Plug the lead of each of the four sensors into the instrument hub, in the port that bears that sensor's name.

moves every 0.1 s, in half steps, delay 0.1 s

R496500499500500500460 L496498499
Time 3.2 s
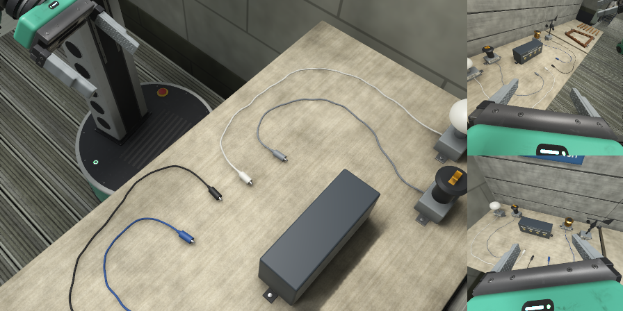C557 R458630365576552460466480408110e357671365 L531652471483550415402497518110e530696575

R505514503502502501460
R517534507505506503460
R531556512508510506460
R540576515511512509465
R547584517513514509500
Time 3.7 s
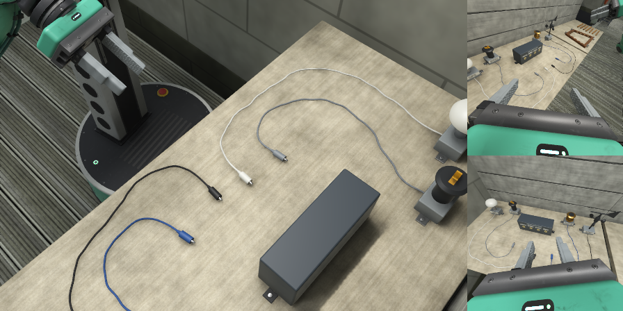C557 R465642367571558459461483410031e358669364 L531652471483550415402497518110e530696574

R550588518513514509500e558526493
R550588518514514510500e573546501
R548588519516514510500e578554510
R548588521516514510500
R548588521514514510500
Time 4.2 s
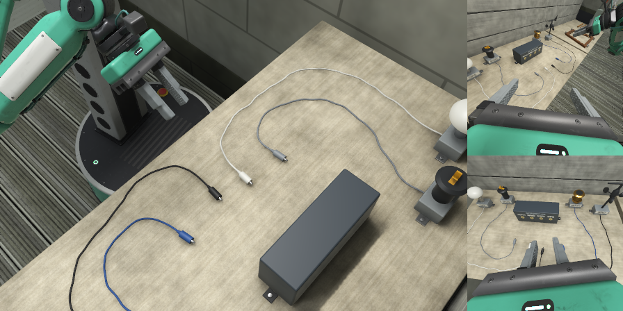C557 R480667372559570458449491414031e376680365 L531652471483551415402497518110e530697574

R548588521514514510500e563536516
R548588519514514510500e552518507
R545590518513516509500e547506502
R543592518513516509500e546514507
R539592517514514510500e544512507
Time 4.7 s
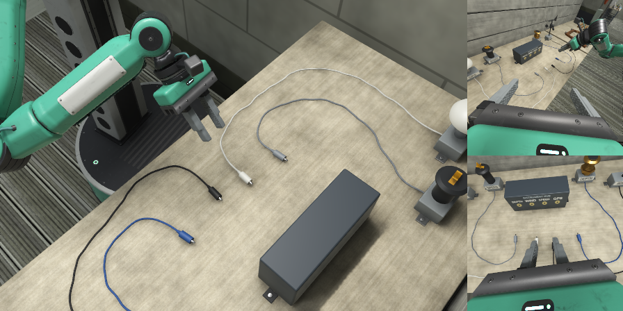C557 R496695378544581461437497423031e390686367 L531652471483551415402497518110e530696574

R536594516516514510500e540520515
R531594513515514508500
R527594513513514509500
R522578510511512507500
R513554509508508506500e523516514
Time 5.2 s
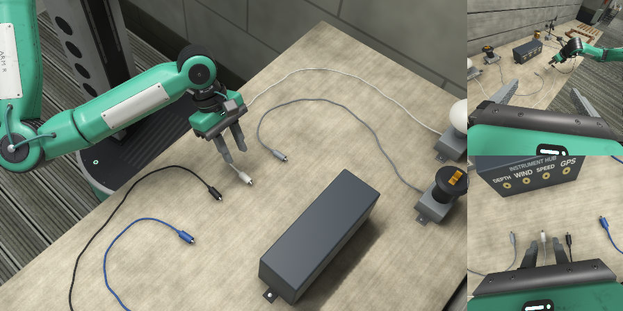C557 R504717381532588466428500430031e399694374 L531652471483550415402497518110e530696575

R506528505e513500502
R501510502e508496498
hold
hold
hold
hold
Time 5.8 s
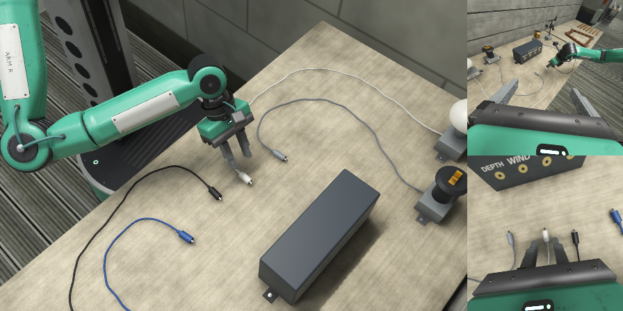C557 R505721382531589467427500431031e400694374 L531652471483550415402497518110e530696574

R496498499
R495498497
R495498497
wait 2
R501520496
R504540493500498500500
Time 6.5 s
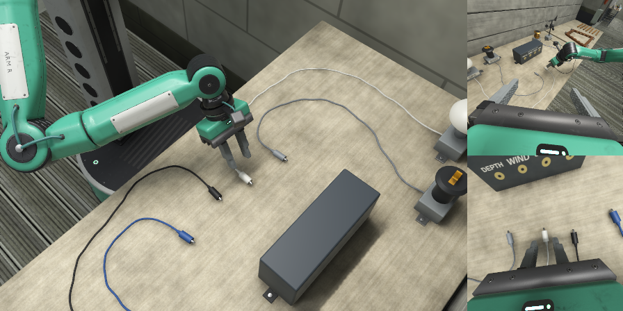C557 R505721381531589467427500431031e400694374 L531652471483550415402497518110e530696574

R504548493
R504544493
R504536493
R503526495
R499514498
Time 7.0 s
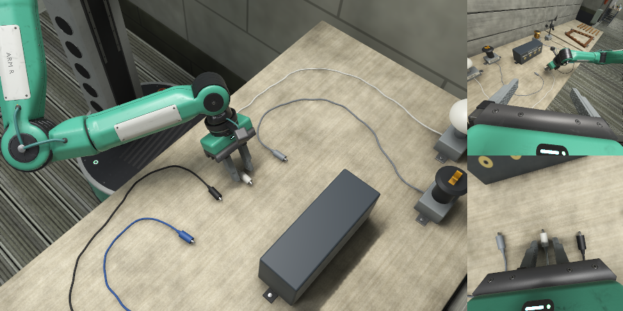C557 R507733379531589467428500431031e399696376 L531652471483550415402497518110e530696574

hold
hold
R498498499500498500468
hold
hold
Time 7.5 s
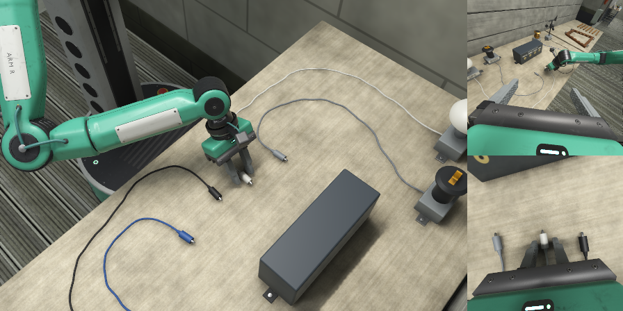C557 R507734379531589467428500430019e399696376 L531652471483550415402497518110e530696574

R498498501
hold
hold
hold
R499480490
R501460477
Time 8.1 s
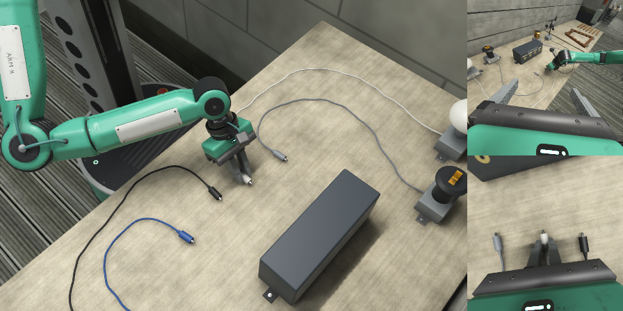C557 R507733378531589467428500430014e399696375 L531652471483550415402497518110e530697574

R501450456502498499500
R499450435500496500500
R496466420500496500500
R496484411
R497494409499498498500
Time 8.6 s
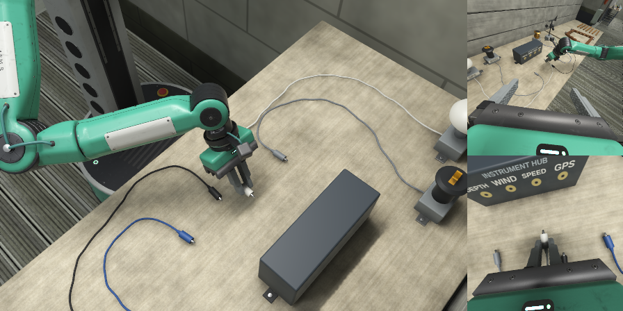C557 R508723360532589469430500428014e397688369 L531652471483550415402497518110e530697574

R500500410499496498500
R509504420500496500500
R516504430
R518504449498498501500
R515502466
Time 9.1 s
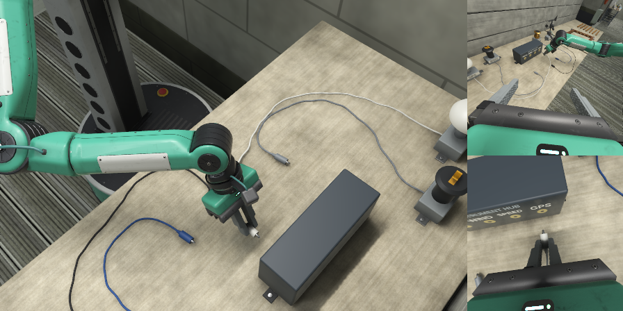C557 R511724340533589470432500426014e399684366 L531652471483550415402497518110e530697575

R506502486
hold
hold
hold
R498498499
R503498495
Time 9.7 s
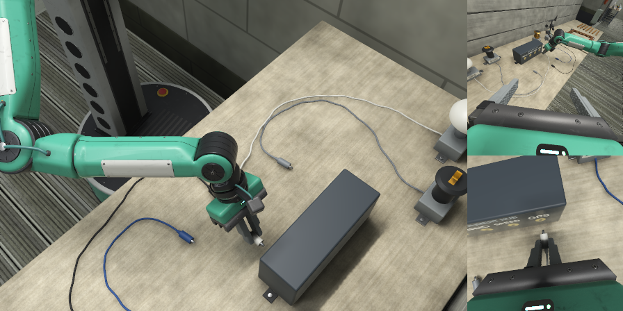C557 R512724338533589469432500426014e401684366 L531652471483550415402497518110e530697575

R511496488
R516498485
R516498485
R514498485
R512498486
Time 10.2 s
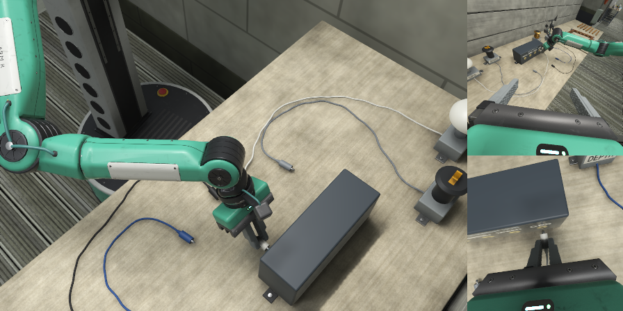C557 R516724335533589469432500426014e406683366 L531652471483550415402497518110e530697575

R512500486
R514500483
R513500481
hold
R509498487
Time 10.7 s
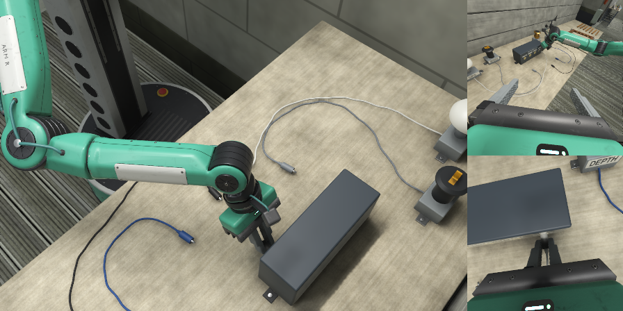C557 R518724333532590471433500426014e409682367 L531652471483550415402497518110e530697574

hold
hold
R502498493
R496498499
R494498502
R496498501 L496498501
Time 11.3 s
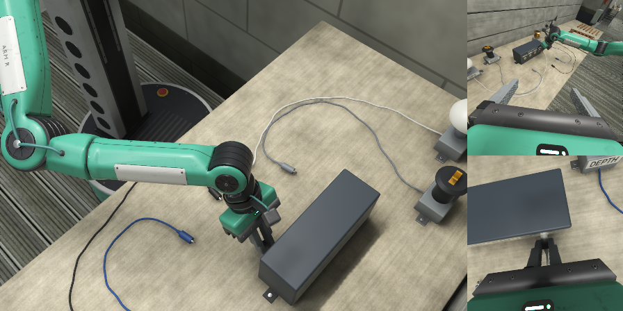C557 R518724333533590470433500426014e407683366 L532652470483550415402497518110e530697574

R496498501499500498500
hold
R496498501500500500518
hold
hold
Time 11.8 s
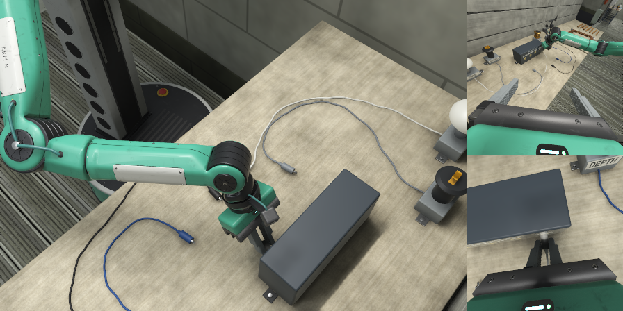C557 R518724333533589470433500426032e407683366 L532652471483550415402497518110e530696575

hold
hold
hold
R489476505
R480456517500502500500
R462454539499506498500
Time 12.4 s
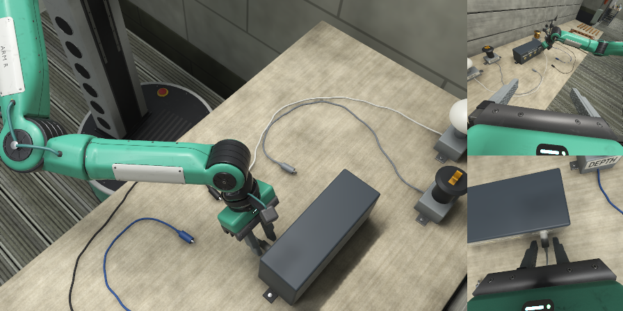C557 R517720334533589469432500426032e405681365 L532652471483550415402497518110e530696575

R446466564502506499500
R437482576502506499500
R435496581500506500500
R433508583
R433514583502504501500
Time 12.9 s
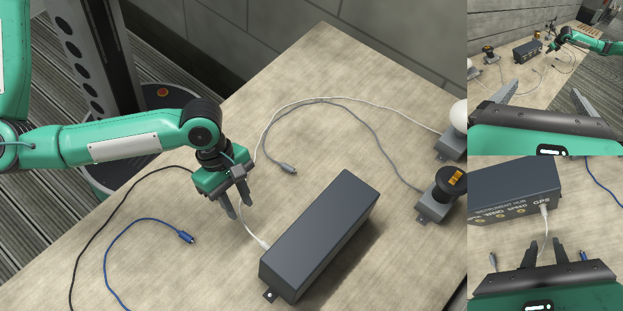C557 R502714353532589467429500430032e390683365 L531652471483550415402497518110e530697575

R436522578502506501500
R441528573502506499500
R454526554500504500500
R469518535
R484510517
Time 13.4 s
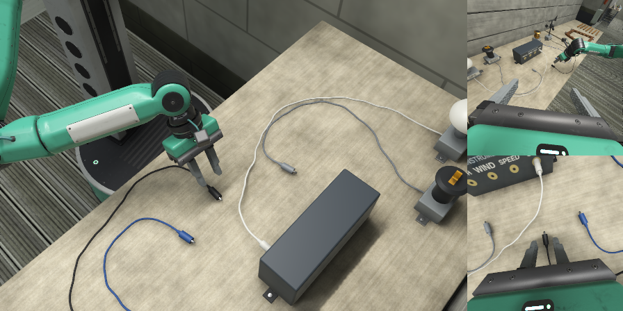C557 R487721372530589466426500433032e380685368 L531652471483550415402497518110e530696574

hold
R496500501
hold
R498502499
R506520492
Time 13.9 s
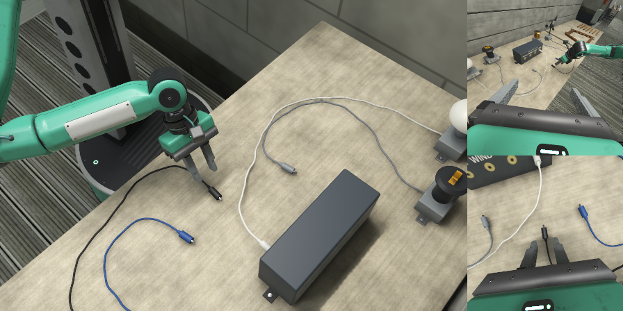C557 R487722373530589466426500433032e380686368 L531652471483550415402497518110e530696574

R512538486
R512546486
R509546487
R505538490
R502526493
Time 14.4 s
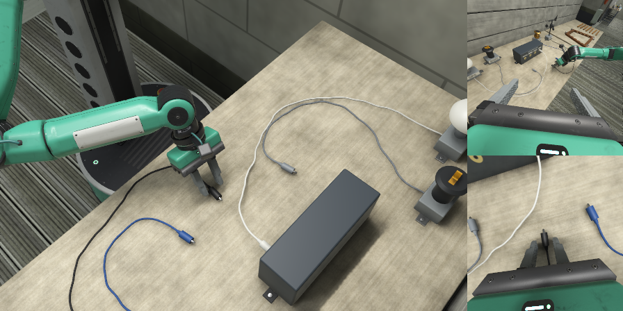C557 R490733369530589467426500433032e381689370 L532652471483550415402497518110e530696574

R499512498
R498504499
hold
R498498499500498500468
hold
